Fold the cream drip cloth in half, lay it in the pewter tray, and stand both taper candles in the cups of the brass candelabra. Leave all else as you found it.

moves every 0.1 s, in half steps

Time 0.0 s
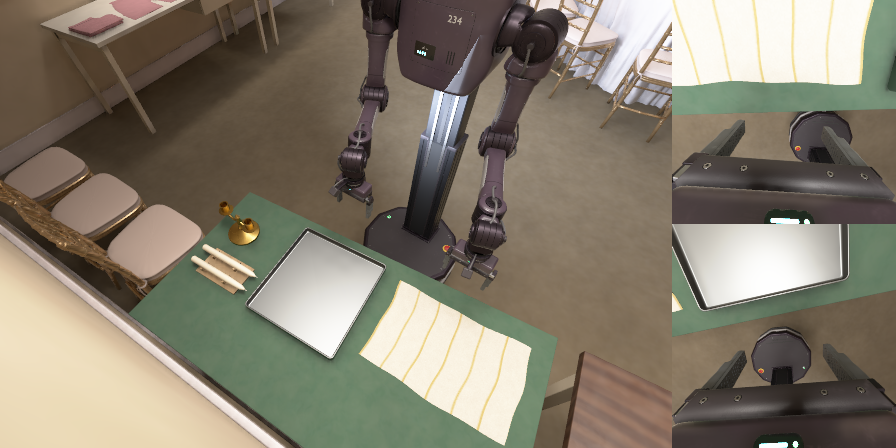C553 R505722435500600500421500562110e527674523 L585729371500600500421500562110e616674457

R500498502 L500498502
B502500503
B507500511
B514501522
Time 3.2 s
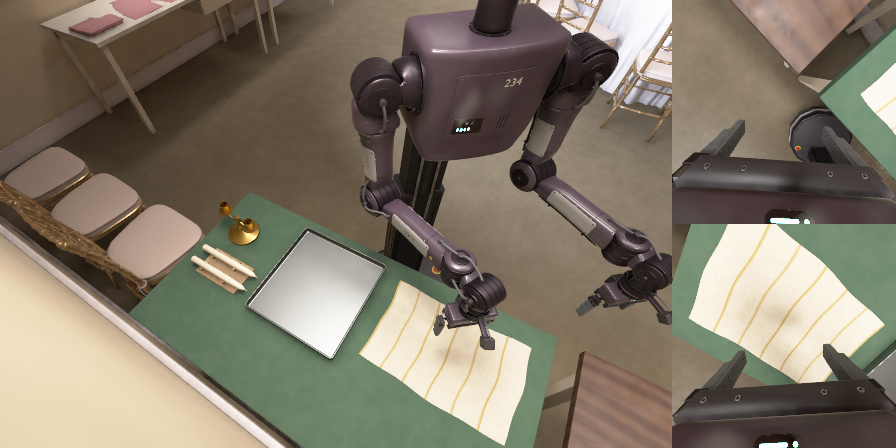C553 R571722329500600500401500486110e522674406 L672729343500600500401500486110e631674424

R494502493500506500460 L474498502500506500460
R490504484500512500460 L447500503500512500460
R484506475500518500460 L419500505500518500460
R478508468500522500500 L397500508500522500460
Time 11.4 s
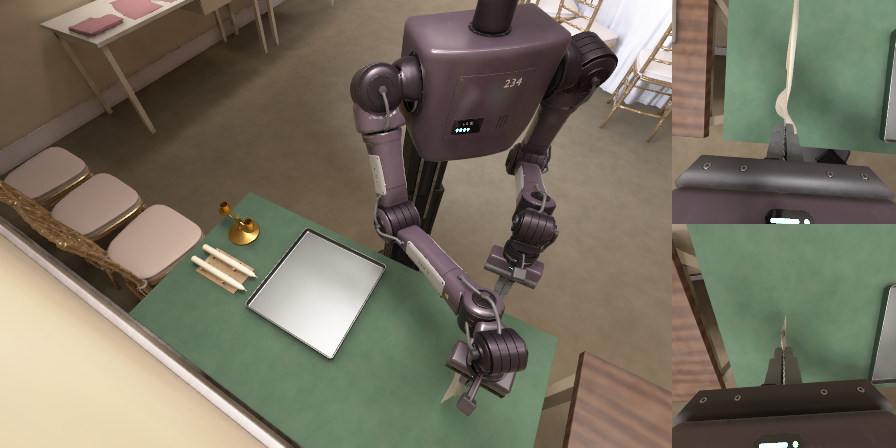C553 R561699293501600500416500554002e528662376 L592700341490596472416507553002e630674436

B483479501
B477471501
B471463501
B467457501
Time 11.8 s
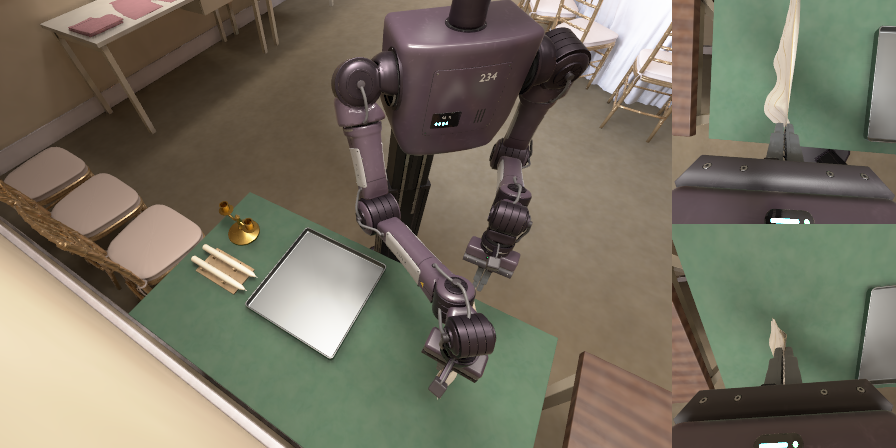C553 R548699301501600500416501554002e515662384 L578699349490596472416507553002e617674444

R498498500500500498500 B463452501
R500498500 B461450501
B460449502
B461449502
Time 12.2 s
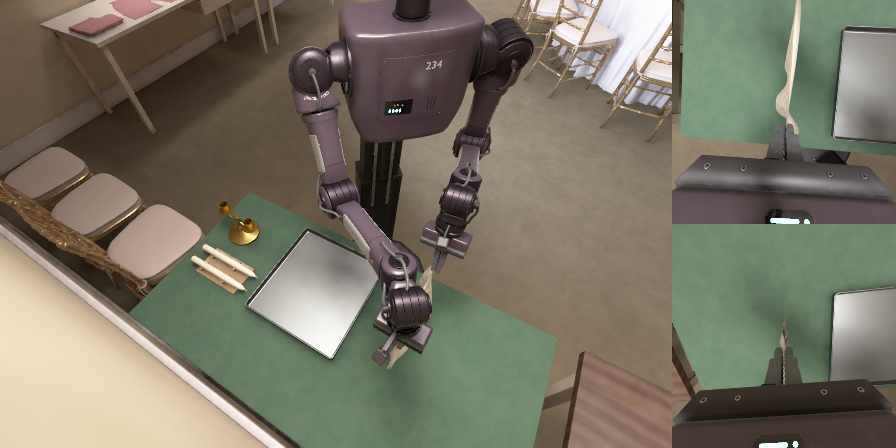C553 R524699315502600500415501553002e491662397 L554699363490596472415507553002e592674458

B462451501
B465455501
B469460501
B474466501
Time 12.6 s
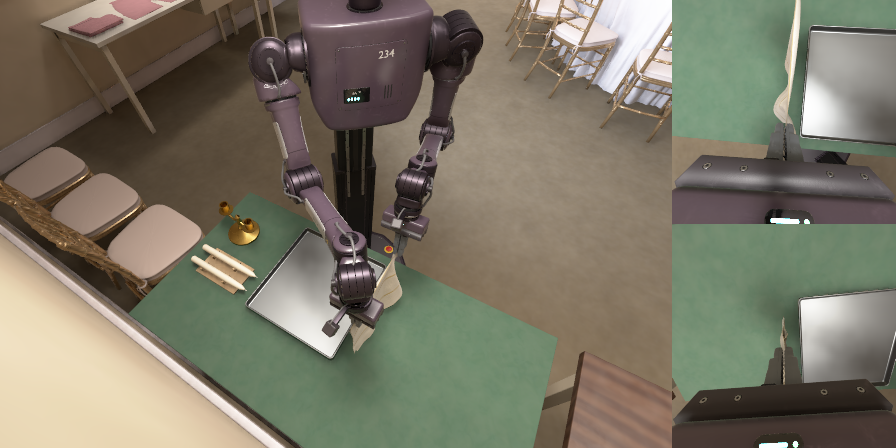C553 R501699327502600500415502553002e469662409 L532699375491596472415507552002e570674471

B479473501
B485481501
B492490500
hold
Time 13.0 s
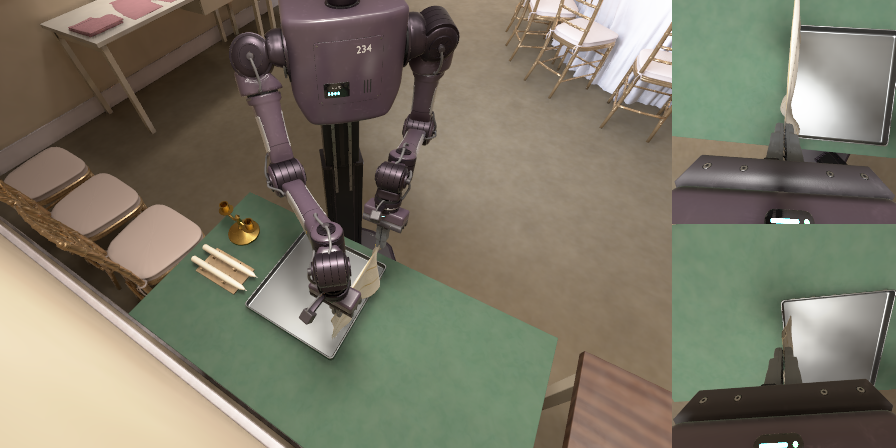C553 R492699333502600500415502553002e460662415 L522699381491596472415507552002e560674476

hold
hold
hold
hold
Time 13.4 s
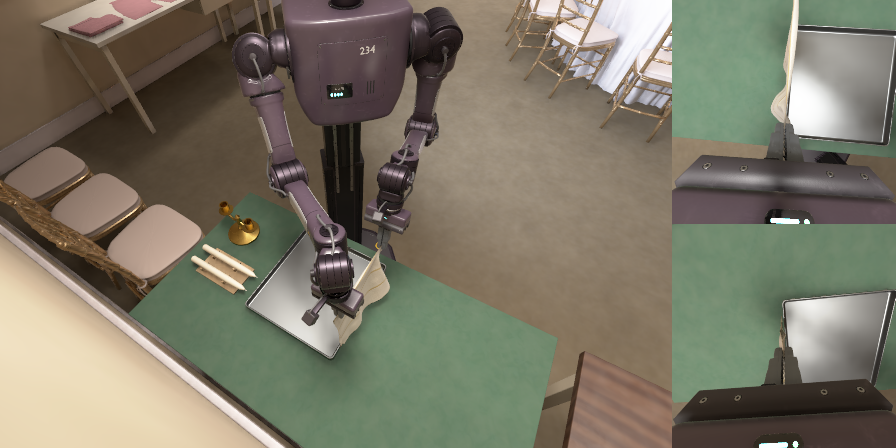C553 R493699332502600500415501553002e460662415 L523700380490596472415507552002e560674476

hold
hold
hold
hold
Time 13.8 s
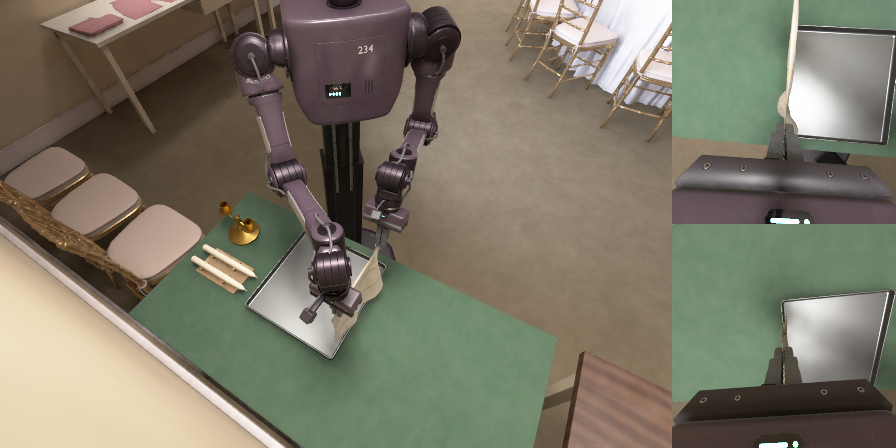C553 R492699333502600500415501553002e459662415 L522699381491596472415507552002e560674476

hold
hold
hold
hold
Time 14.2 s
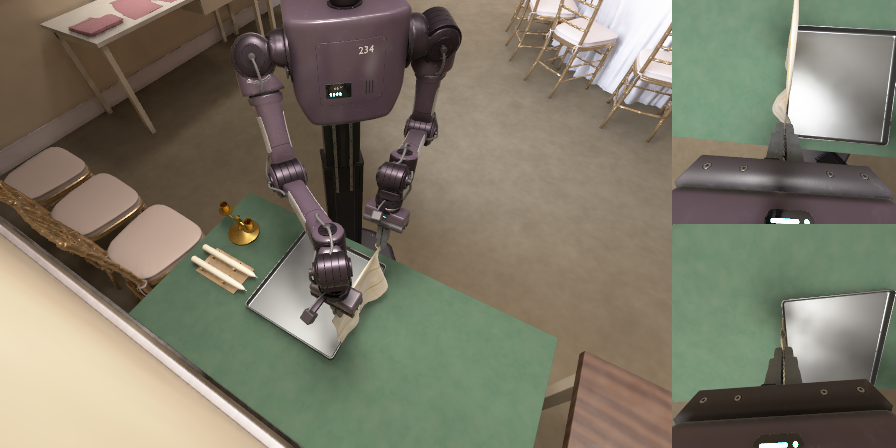C553 R493699332502600500415501553002e459662415 L523699381491596472415507552002e560674476

hold
hold
hold
hold
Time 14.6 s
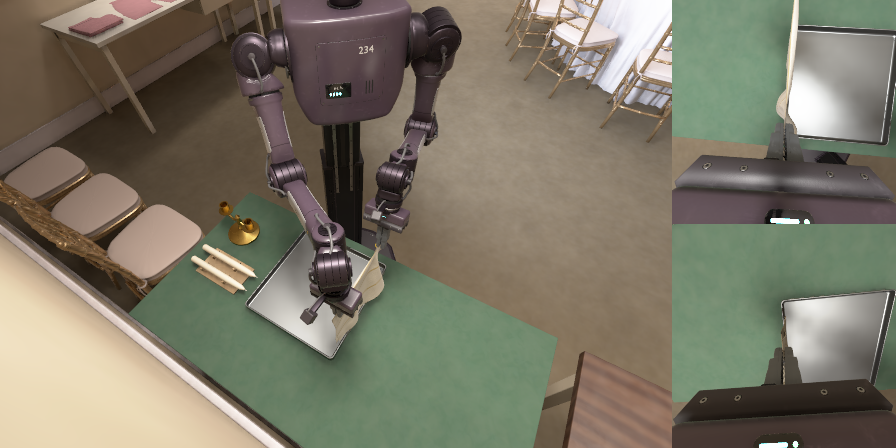C553 R493699332502600500415501553002e459662415 L523699381491596472415507552002e560674476

hold
hold
hold
hold
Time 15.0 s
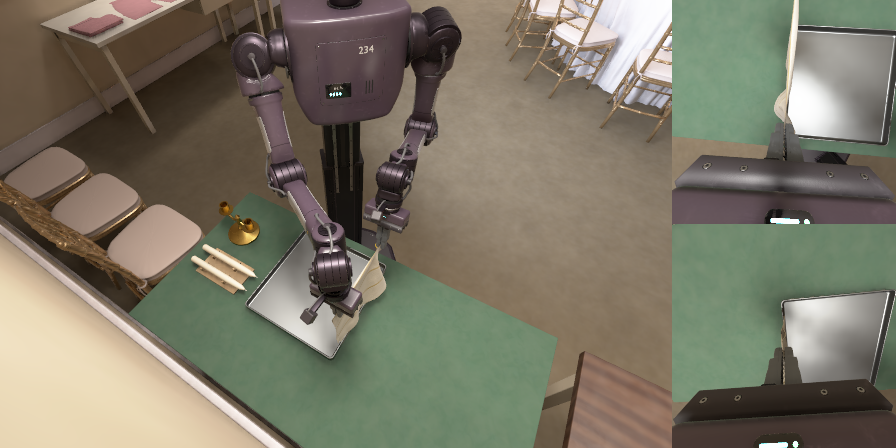C553 R493699332502600500415501553002e459662415 L523699381491596472415507552002e560674476

hold
hold
hold
hold
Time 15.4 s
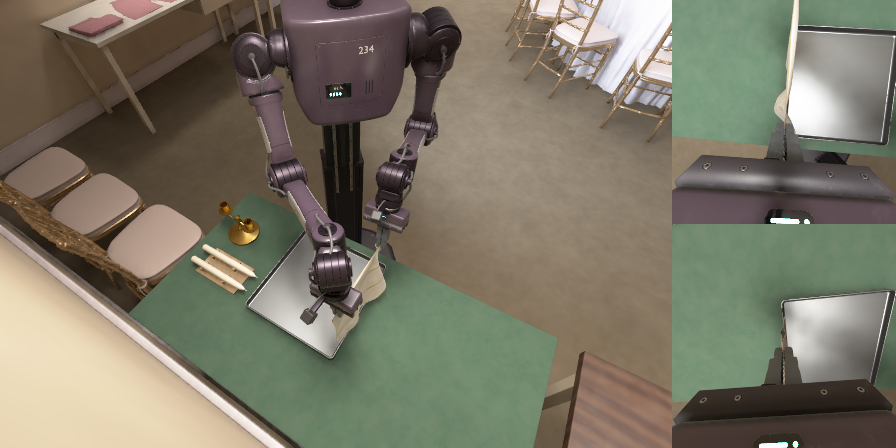C553 R493699332502600500415501553002e459662415 L523699381491596472415507552002e560674476

hold
hold
hold
hold
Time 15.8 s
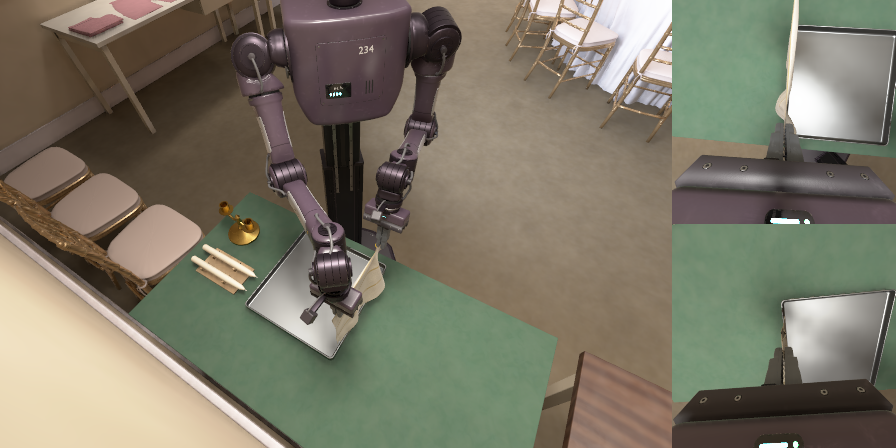C553 R493699332502600500415501553002e459662415 L523699381491596472415507552002e560674476

hold
hold
hold
R486514512500500502500 L486514512504500499500
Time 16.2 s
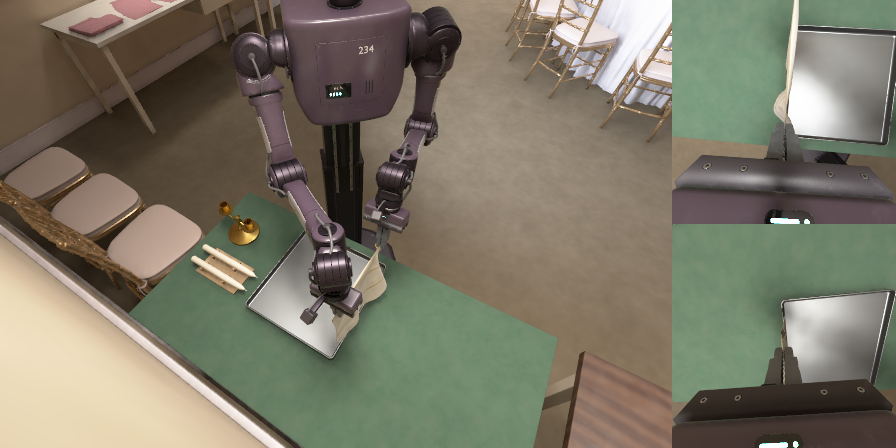C553 R493699332502600500415501553002e459662415 L523699381491596472415507552002e560674476

R470530522501500504500 L469530524508500498500
R452538532 L453536534506500499500
R441536537 L441536539504500499500
R436536540 L436536542504500501500
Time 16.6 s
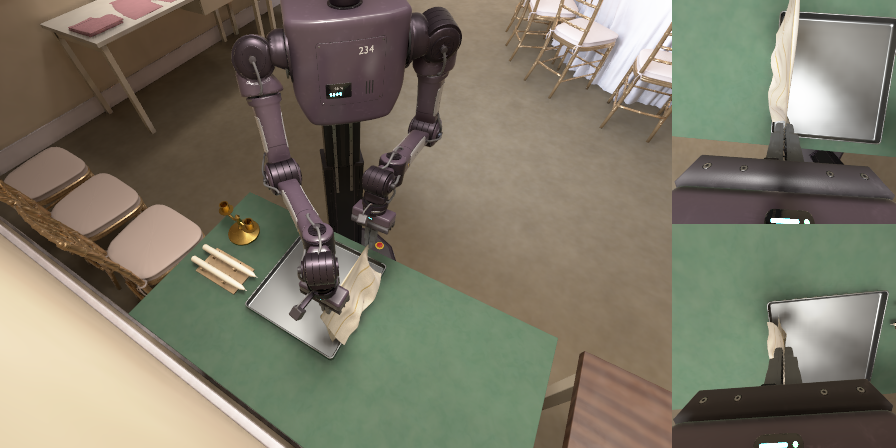C553 R483707338500600501415500553002e454667422 L513707387492597477415506552002e564674475

R436536540 L436536542
R440542539 L440542539503500503500
R445548536 L443548536503500503500
R446554534 L447554535503500503500
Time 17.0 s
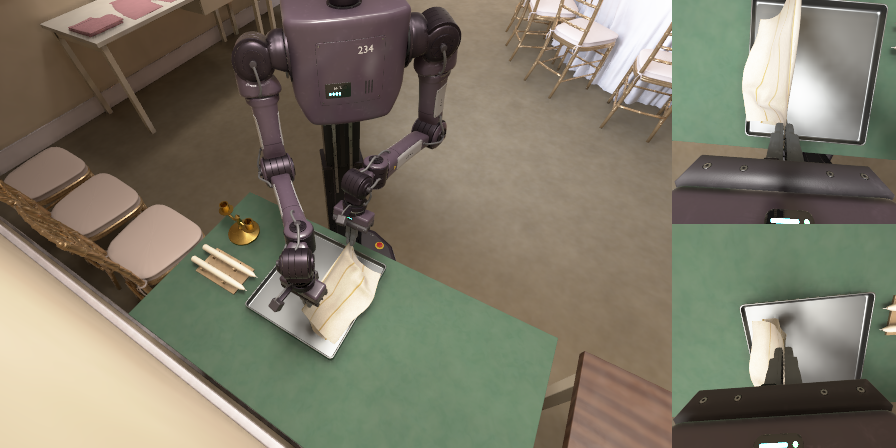C553 R470716347500600501415500553002e449671433 L500717395490597479415503552002e566674473

R448558533 L448558533503500503500
R450558533 L448558533
R452558532 L449558535503502503500
R450558533498498500500 L450556533
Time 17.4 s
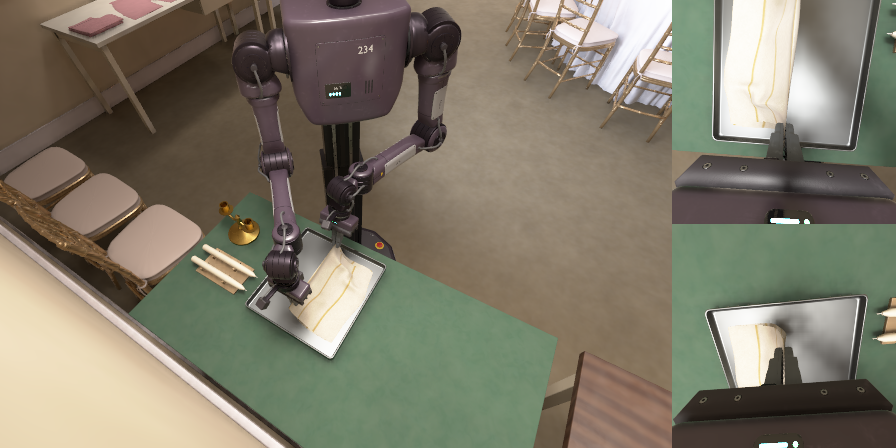C553 R459730354500600501415500553002e448673443 L489730402489598481415500552002e565674470

R450558533 L449558535503500503500
R450556533 L449558535
R452556532 L449558535503500503500
R452556530 L450556533503500503500
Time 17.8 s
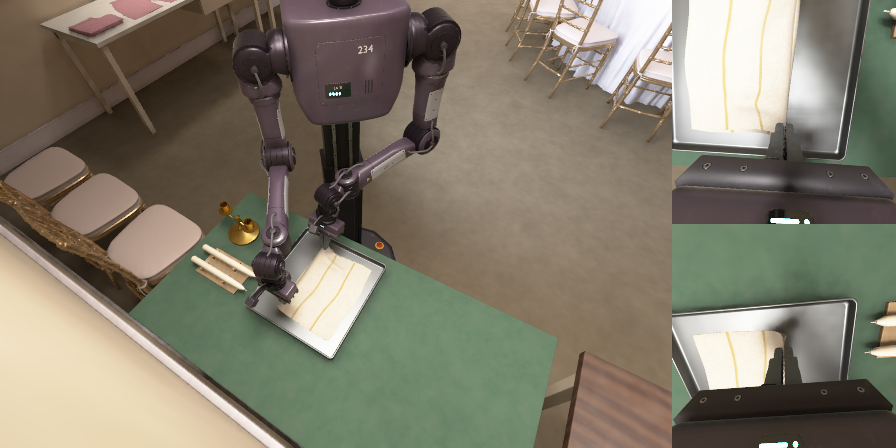C553 R447743360501600500415500552002e448674450 L477743409487598483415498552002e559674468

R454554530 L452554532503500503500
R462542523 L461542526
R474530519500500498540 L474528519500500502540
R488514509500500498540 L486514510500500502540
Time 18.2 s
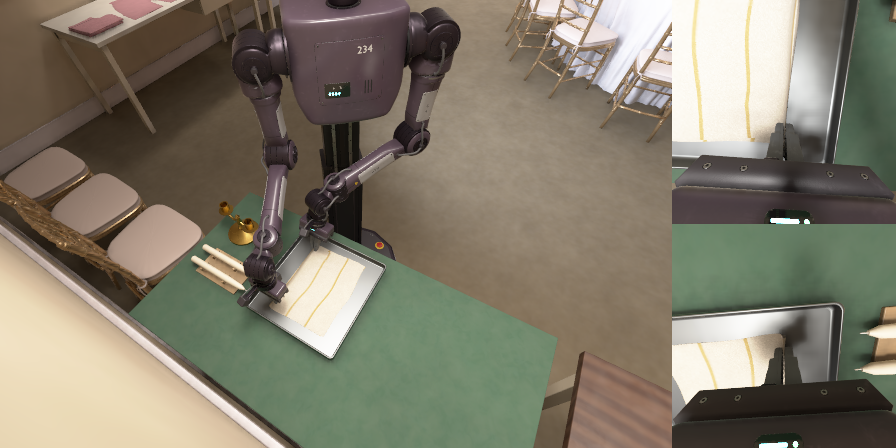C553 R439753366501600501415501552002e450674452 L469753414486598484415496552002e552674467

R499502502498500500540 L497504505500500502540
R502496501499502502540 L500498502500502502540
R501498504500500502540 L500496502500500500530
R500498502500500500540 L500498502500500500500
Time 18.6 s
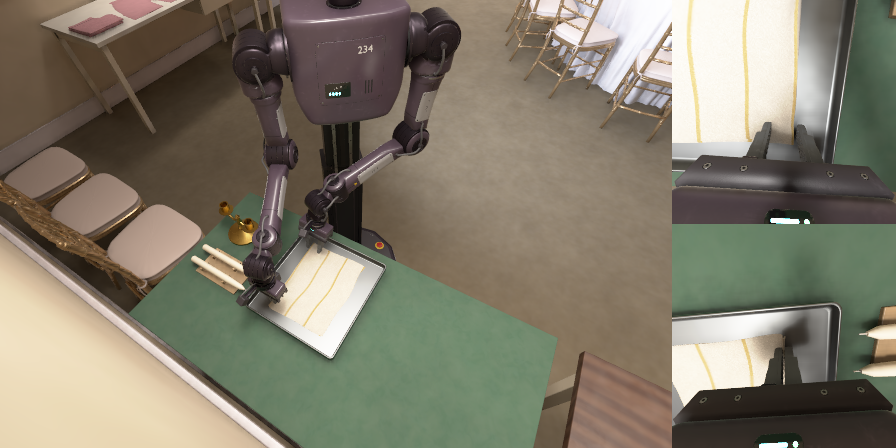C553 R438753366501600500415501552004e449674452 L469753414486598484415496552042e551674467

R500498502500500500539
hold
L500498502
hold
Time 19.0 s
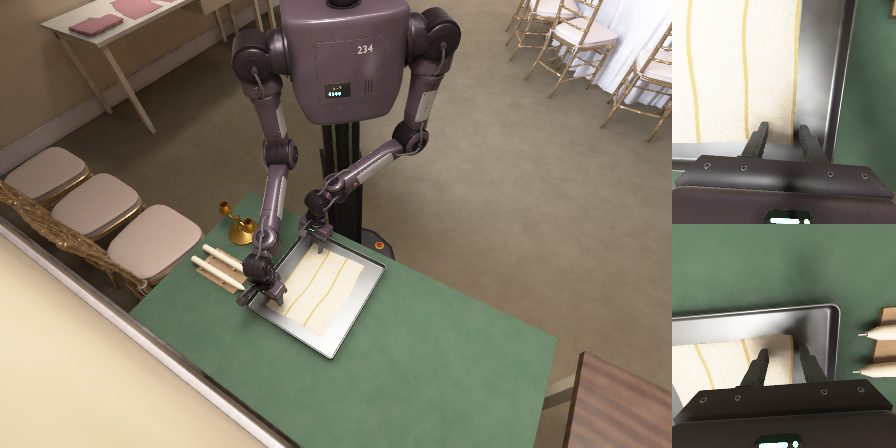C553 R438753366501600500415501552043e449674452 L468753414486598485415496552044e551674467

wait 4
R502498501
hold
hold
R502498501
hold
R502494501 L500494502
R500474502 L500474502
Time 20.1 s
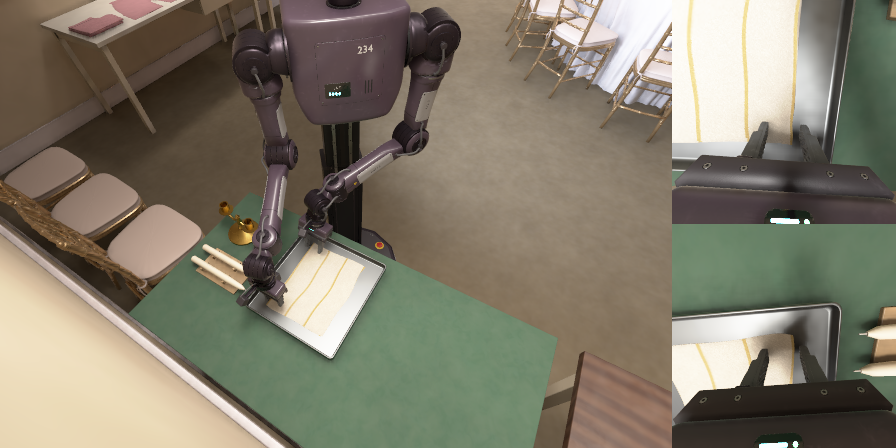C553 R439752366501600500415501552043e449674452 L468752414485598484415496552044e551674467

R501450504 L502452501
R501428504500496500500 L506432499
R501418504499488502500 L510426491500502500500
R497430505497466505500 L521444468499506502500
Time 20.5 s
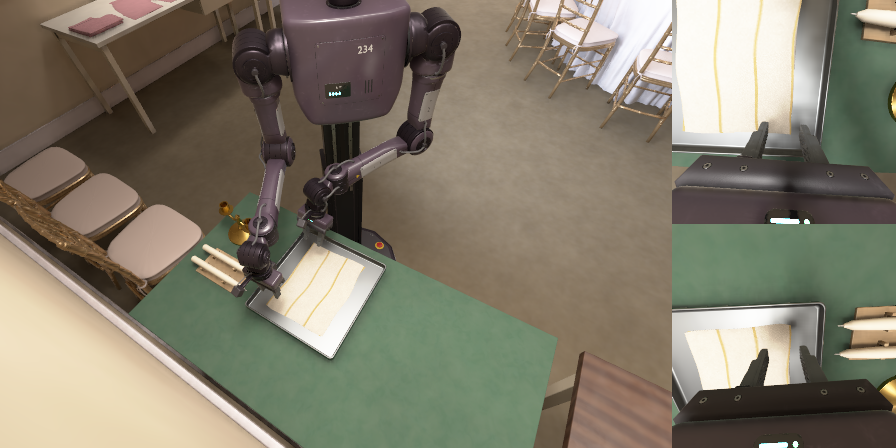C553 R438737366500600499411500546043e447674456 L469738412485598484416495554044e555674467

R494448510498442509500 L534470446497512503500
R492460510499430513500 L544488434495514503500
R490466511499426513500 L545496431495514505500
R492468510499426513500 L545498431495514505500
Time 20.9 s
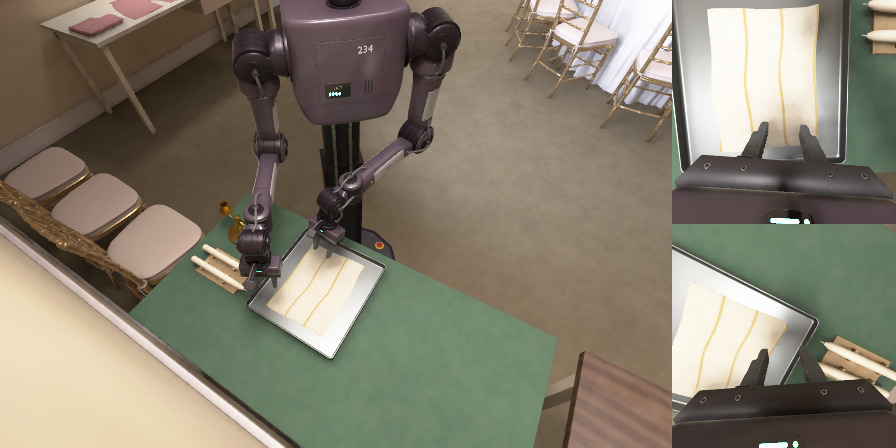C553 R436728368492600496401492494043e441674460 L479736397480596483422494562044e556674469

R493468512499426515500 L543498432495514505500
R493466512502426516500 L543498432493512506500
R490468511504428516500 L543496432493512506500
R492468510506428517500 L545496431493514504500
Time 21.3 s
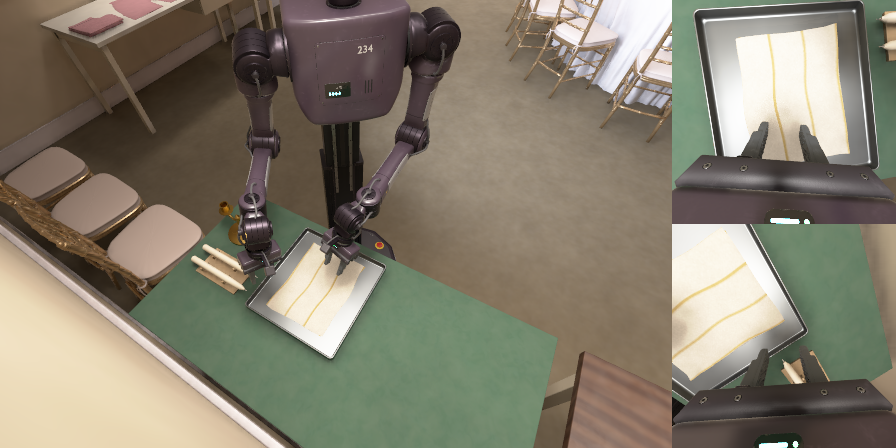C553 R434721370484598491421482442043e435673464 L488735382474595481429494570044e553674467

R492468510509428518500 L545496431493514504500
R495468512509428518500 L545498431495514503500
R493468512509428518500 L543496432493512506500
R493466512511430520500 L544496434493512506500
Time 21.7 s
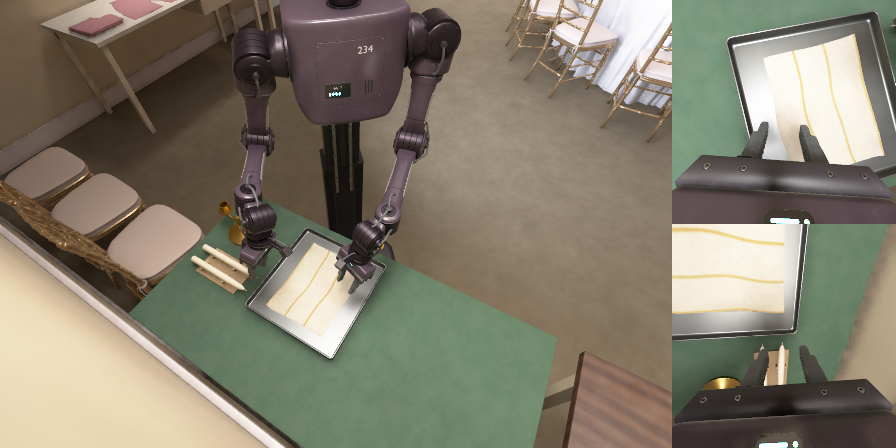C553 R432714372476596486467478408043e430672467 L498735366469593480437496577044e550673460

R493466512513430521500 L544496434493514504500
R495468512516430523500 L544496434493514504500
R494468510516432523500 L544496434493512504500
R494468510515436521500 L541496439493512504500
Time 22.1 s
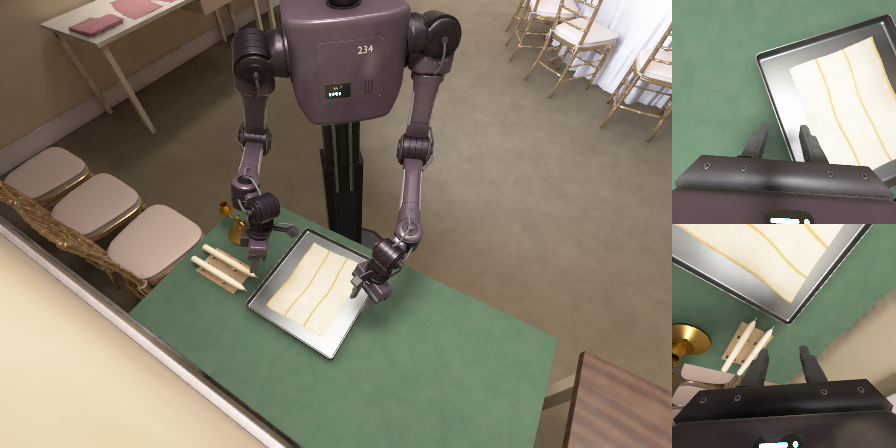C553 R431707374468593482522489403043e428671467 L507734351464591478445498584044e551670448

R495472512515444519500 L536496446493510504500
R496478509512458516500 L529496460495508503500
R499486506507472511500 L521496474
R501492504503486505500 L510498489498502500500
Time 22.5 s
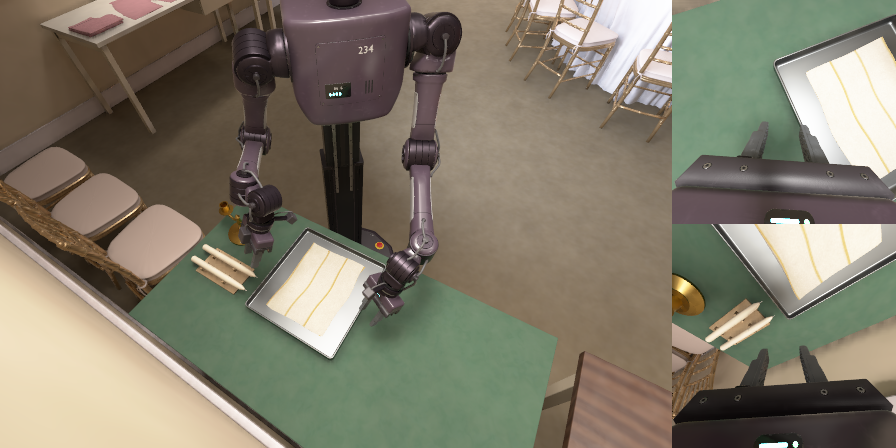C553 R430704375464591479550500413043e428671468 L512734343461589478450500586044e553667438

hold
hold
hold
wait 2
L505498503
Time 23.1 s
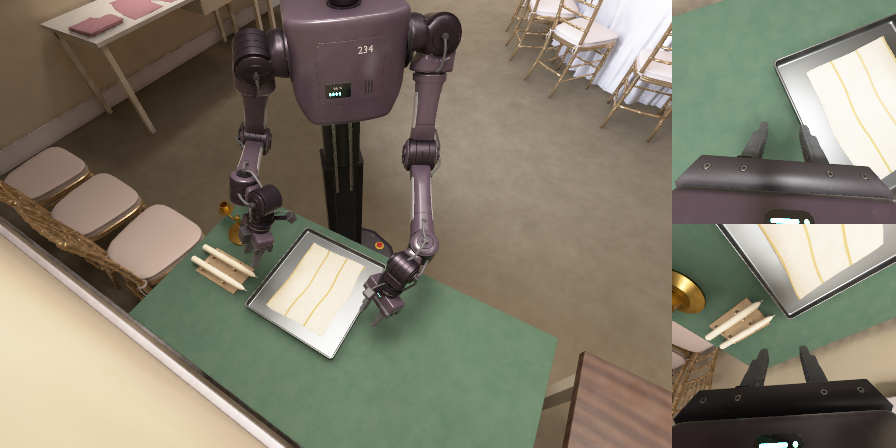C553 R430704375464591479550500413043e428671468 L512734343461589478450500587044e553666438

hold
hold
hold
B500500498
B500500492
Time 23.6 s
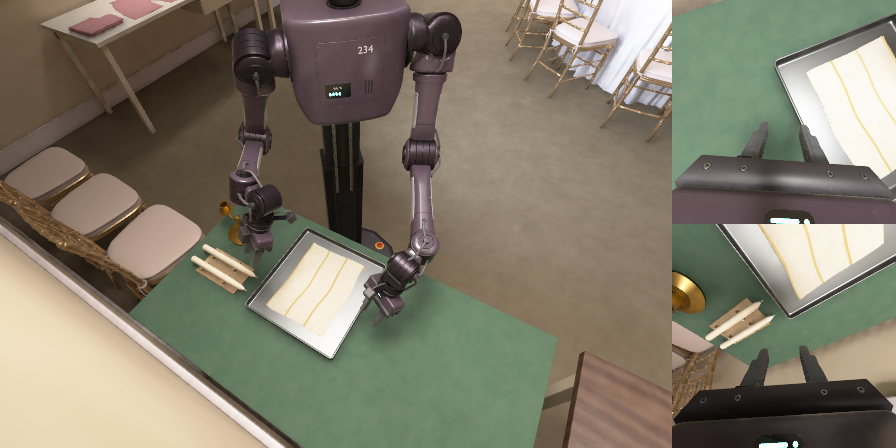C553 R429703375464591480550500413043e428671468 L512734343461589478450500587044e553667438

B501500482
B502499473
B503499465
B503499457
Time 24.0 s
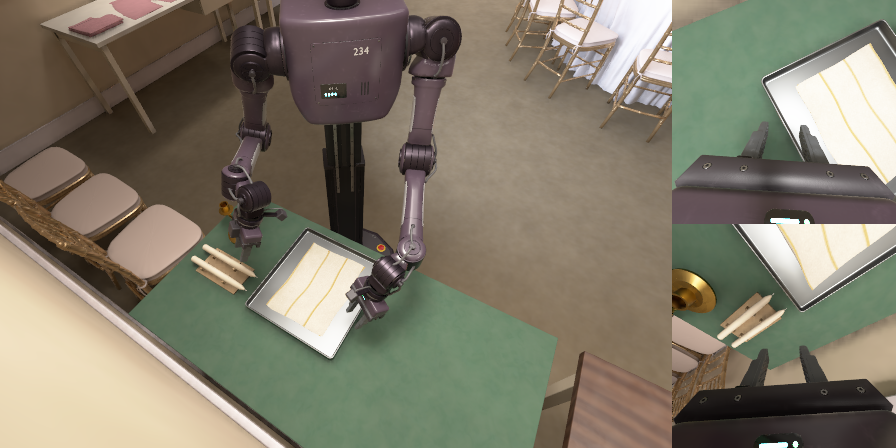C553 R420703381462591483542500409043e427671472 L499734341459589481458500591044e550667433

B503498448
B504498442
B504498436
B504498431
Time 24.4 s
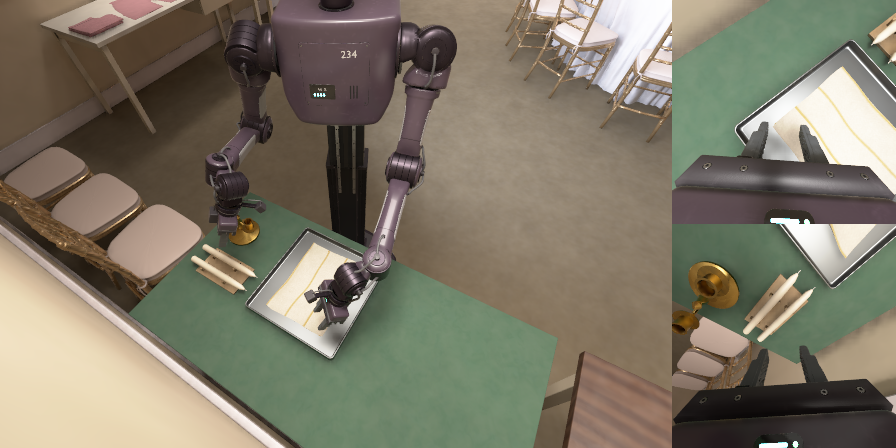C553 R402703396460591490524500403043e427671483 L473734342456589489476500597044e540667424

B505498426
B505498423
B505498421
B505498420
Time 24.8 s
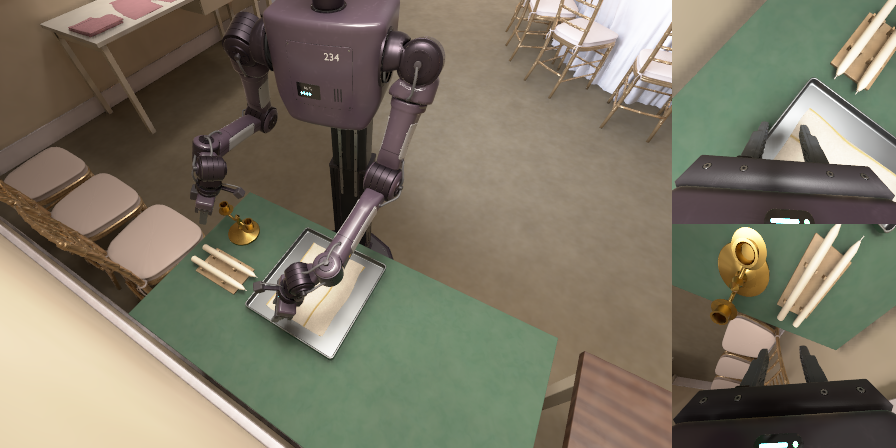C553 R384704419459591500500500400043e429671498 L440734350455589500500500600044e525667413

B505498420
B505497422
B505497423
B505498426
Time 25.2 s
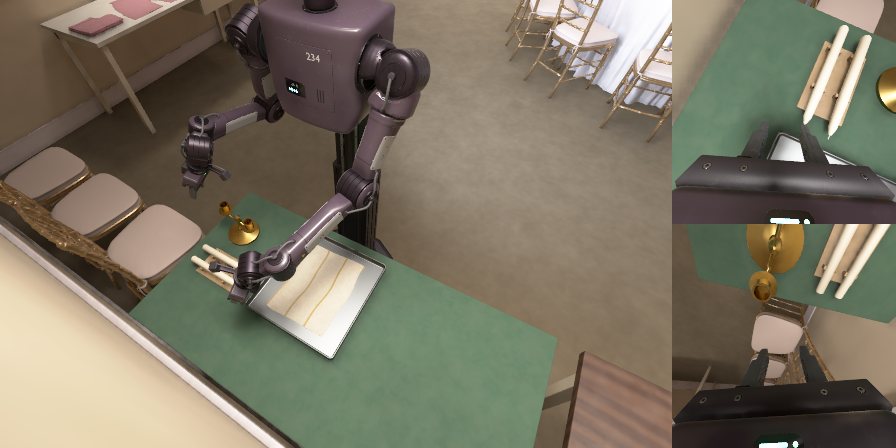C553 R372704446460591510476500403043e434671512 L410734365456589511524500597044e508667407

R502498501 B504498430
B504498436
B504499442
B503499449
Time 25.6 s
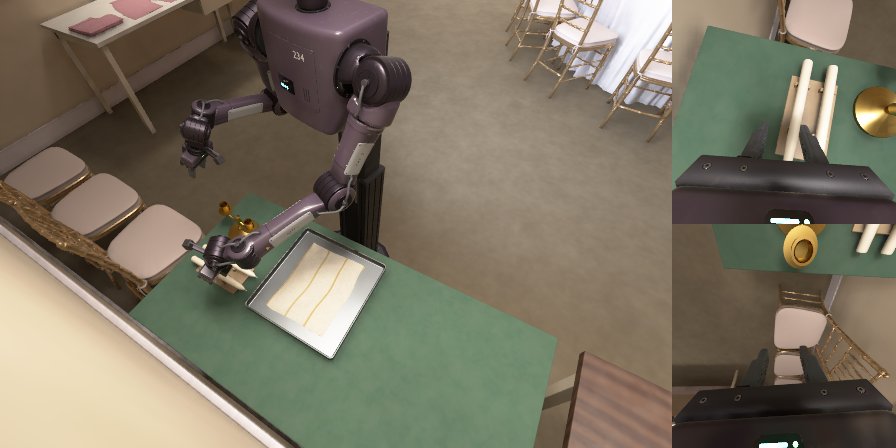C553 R368704469463591517458500409043e442671523 L389734383459589519542500591044e492667404

B503499456
B502499464
B502499472
B501499482
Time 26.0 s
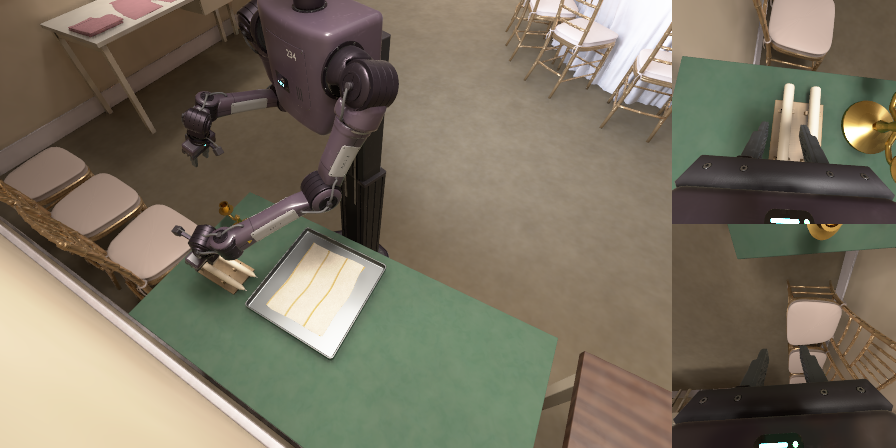C553 R367703481465591521449500414043e447671528 L380734394461589523551500586044e483667405

B501500491
hold
hold
hold
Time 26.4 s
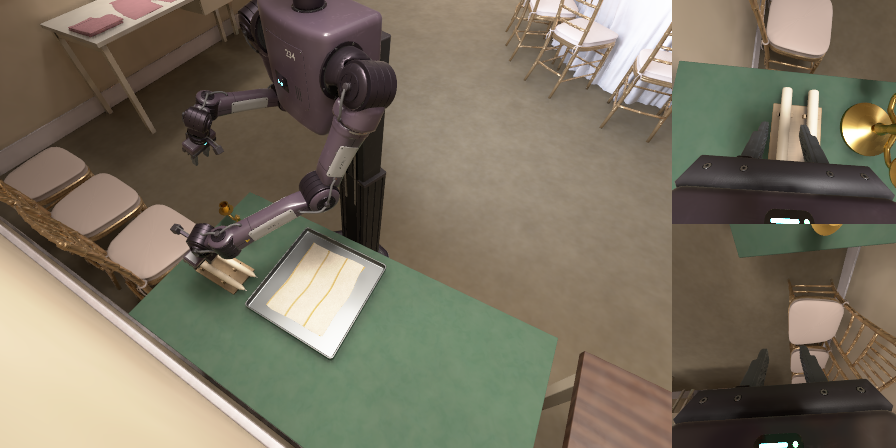C553 R367703482465591521448500414043e447671528 L379734394462589523552500586044e482667405

hold
hold
L508514498
L514532497
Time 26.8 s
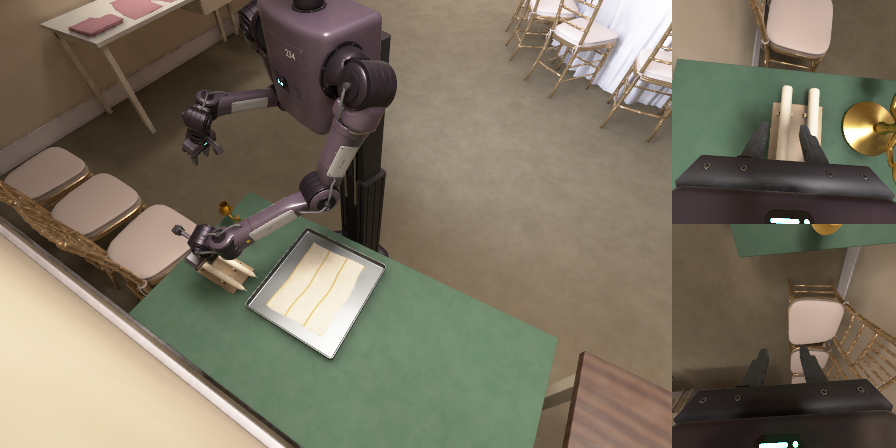C553 R367704482465591521448500414043e447671528 L380737394462589523552500586044e482667404

L516548496
L514558497500502502500
L508554498
L504542499
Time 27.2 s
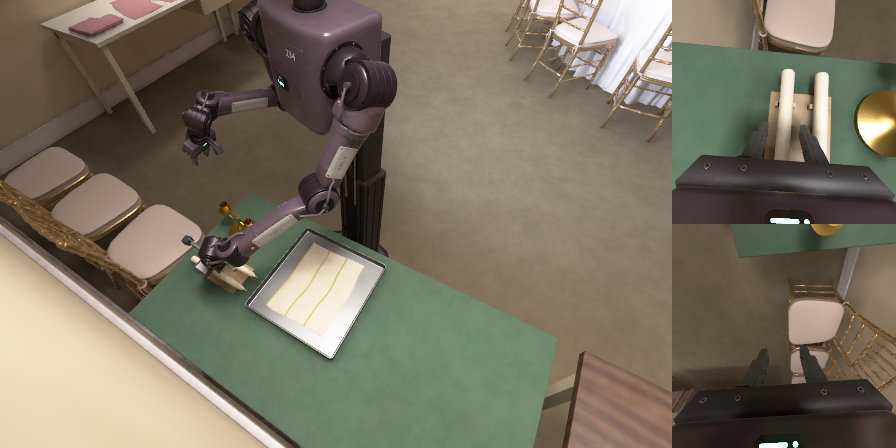C553 R367703482465591521448500414043e447671528 L381749393461589524552500585044e482666402

L502530501
L504524501
hold
L502500500
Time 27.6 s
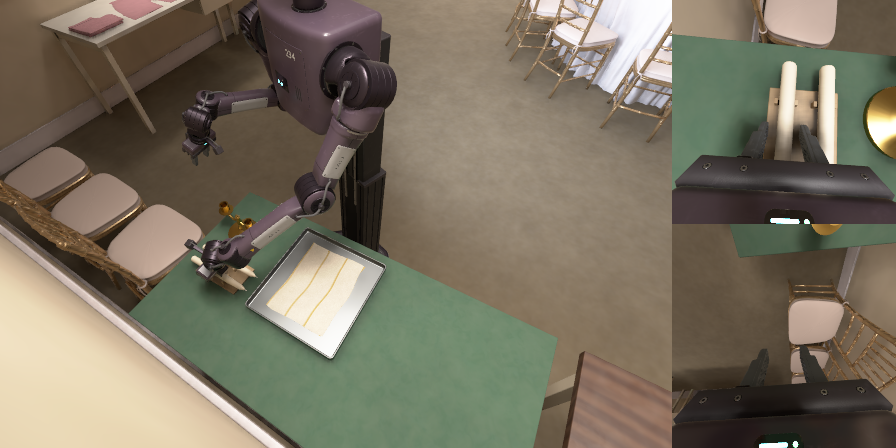C553 R367703482465591521448500414043e447671528 L381753393461589524552500585044e479664401

hold
L504498501500500500460
L502498501500500500460
L504500501500500500460
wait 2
L502496500
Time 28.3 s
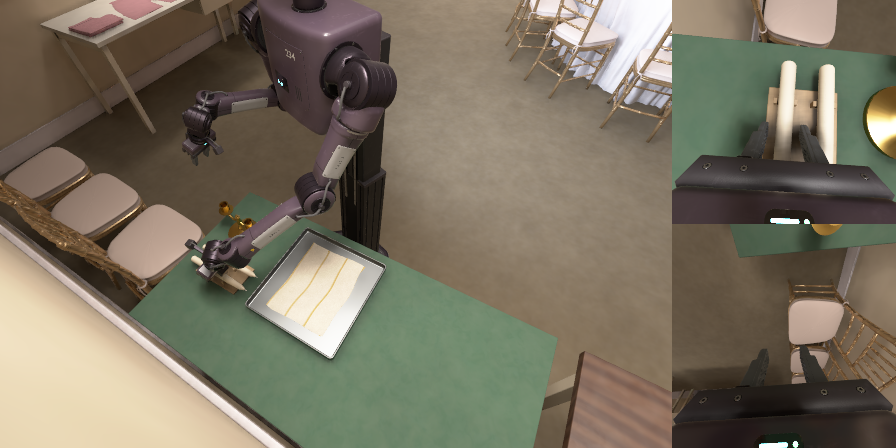C553 R367703482465591521448500414043e447671528 L381753394461589524552500585044e479664401

hold
L502498500500500500463
hold
hold
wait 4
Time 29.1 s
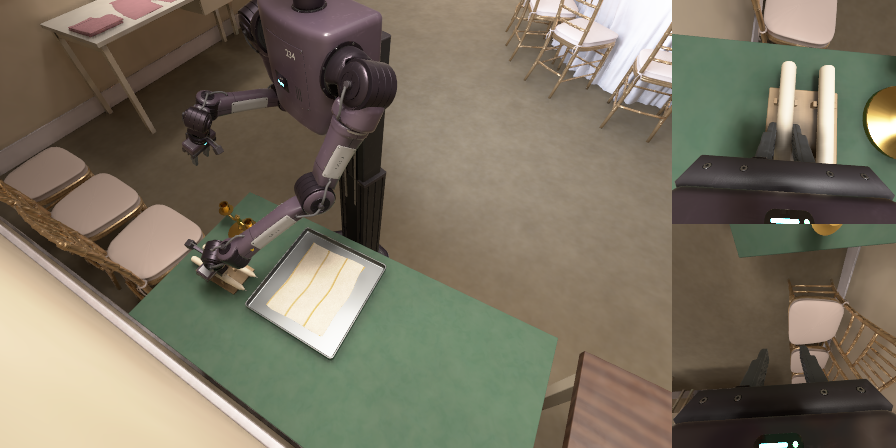C553 R367703482465591521448500414043e447671528 L381753394461589524552500585021e479664401

L502474501
R503500497 L504450499498502500500
R508504484 L510432491487512505500
R514512466 L523426484475526508500
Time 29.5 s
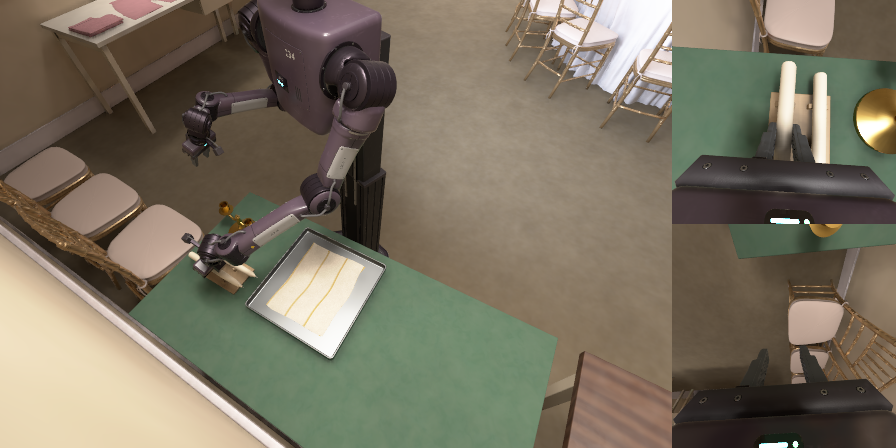C553 R367704481465591521448500414043e446671528 L382744393461590521555505583021e485667402

R518518446 L532436478464538511500
R521524433 L537450473454548513500
R520526429 L541458474450552516500
R522528429 L541460476448552517500
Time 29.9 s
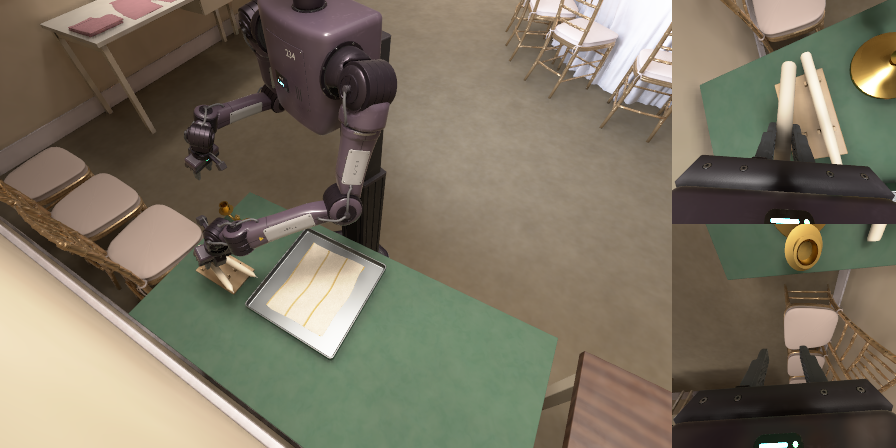C553 R371709467465591522448500414043e437671527 L389732387456590505577534554021e500669394

R524528428 L544460479448552517500e578486438
R522526431 L547456482450552516500
R520526431 L548456484450552516500
R522526431 L548456486450552514500
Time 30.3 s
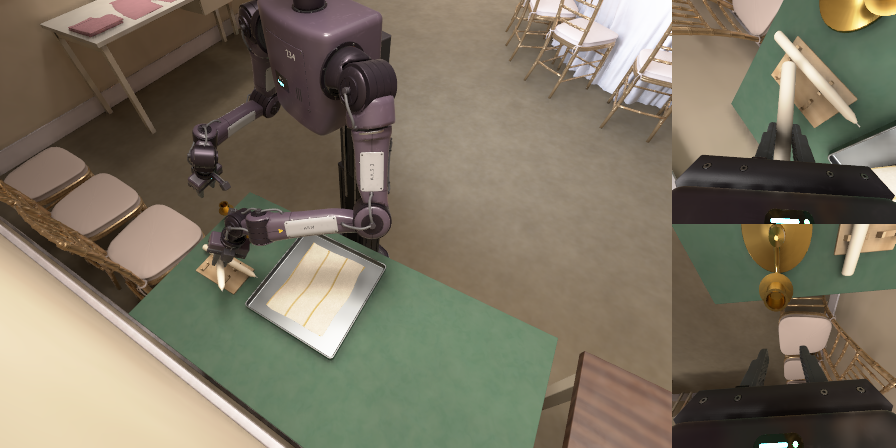C553 R375716452465591522448500414043e428671519 L399723383445583491583556502021e517664379

R522528429 L551456488448552515500
R520528429 L553456491448552517500
R520526431 L556456495450552516500
R523526433 L557454497450550516500
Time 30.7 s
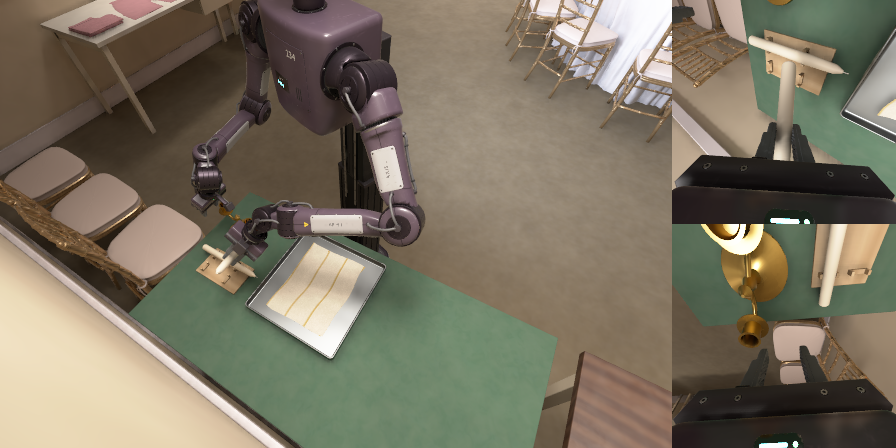C553 R380722436465591522448501414043e421671508 L411713381431571485567555450021e533650365

R522526431 L560454500448550517500
R520526431 L563456503448552517500
R519526434 L563456505448552517500
R519528434 L564456509450552516500
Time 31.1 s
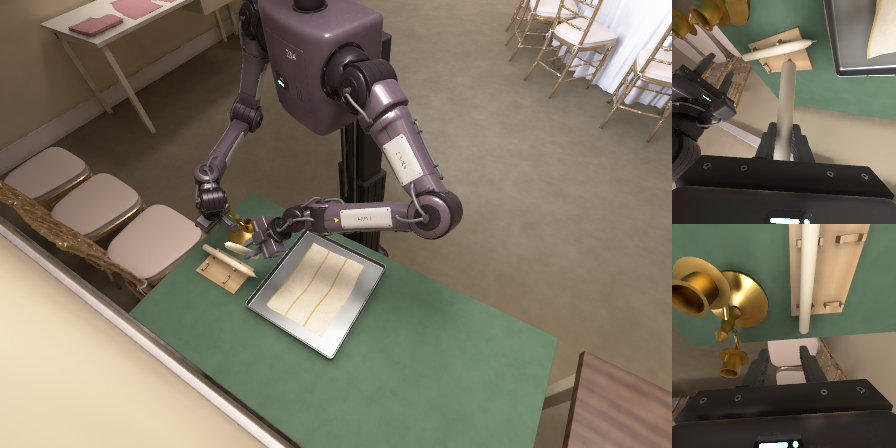C553 R384729420464591522448501414043e417668494 L425703381418556490533533412021e546633359

R518526438 L562458512452548516500
R515520445 L559464513458542514500
R513514460 L544472510467532510500
R510510473 L529482509479522507500
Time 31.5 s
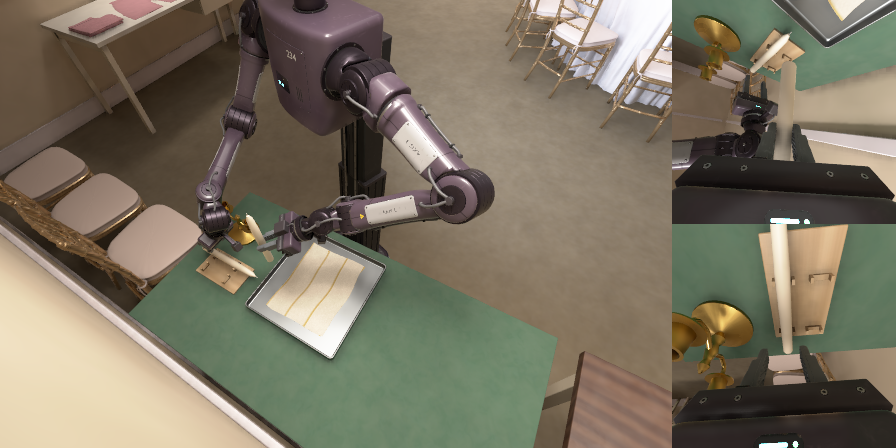C553 R387733408464591522448501414043e415664482 L437695382411547501501505400021e554618357

L514490507488512503500
R500500500
hold
hold
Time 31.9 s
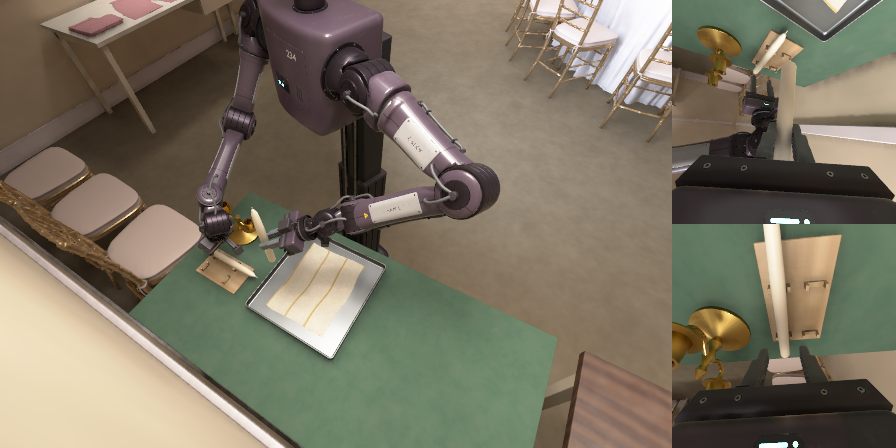C553 R388734406465591522448500414043e415664480 L439694383411546504496500400021e555616357

hold
R502498501
L499500504
hold
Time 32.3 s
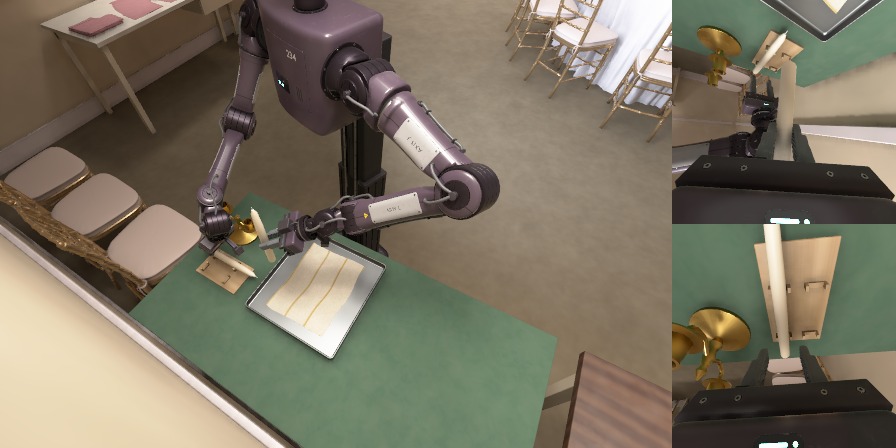C553 R388734406465591522448500414043e415664480 L439694383411546504496500400021e555616357

hold
L501498504
hold
hold
R500514502500502502500
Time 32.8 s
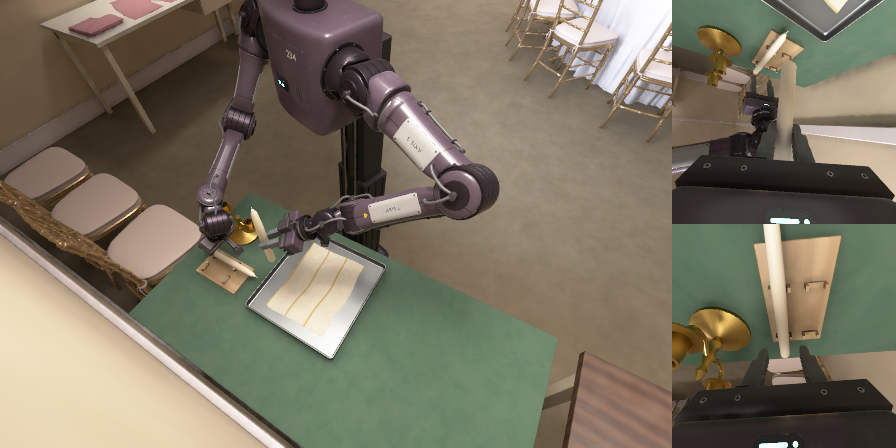C553 R388735406464591522448500414043e415664480 L439694383411546504496500400021e555616357

R502534501
R504550501
R504556499
R502552500500500502500
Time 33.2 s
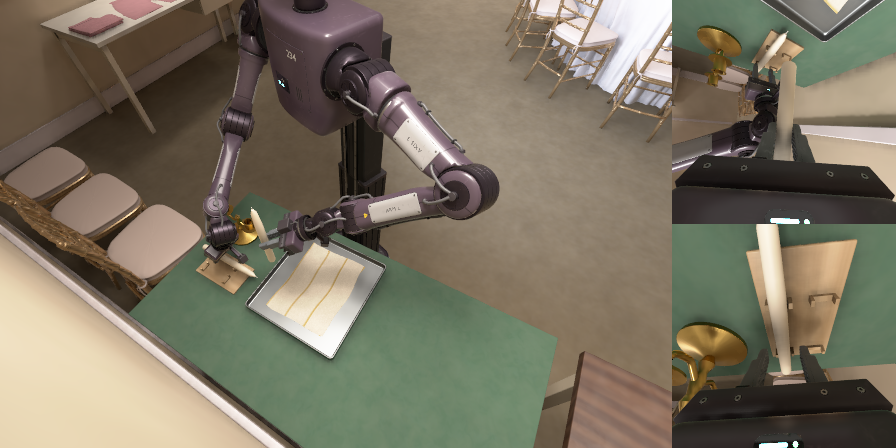C553 R389746405464590523447500415043e415661476 L439695383411546504496500400021e555616357

R500542502
R501530504
R501522504
R500512502
